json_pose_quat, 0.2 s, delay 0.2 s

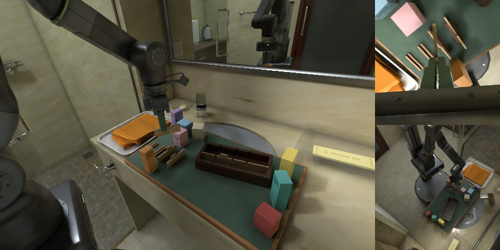R 467 36 149, -1 0 -100, -33 -94 0, 3. Camera 252 -449 463, 46 72 -52, 80 -59 -10
{"arm": {"position": [0.467, 0.036, 0.149], "rotation": [0.001, -0.985, 0.170, 0.005], "gripper": 0.003}}

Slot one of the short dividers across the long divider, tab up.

{"arm": {"position": [0.504, -0.009, 0.141], "rotation": [0.005, -0.854, 0.520, 0.011], "gripper": 0.000}}
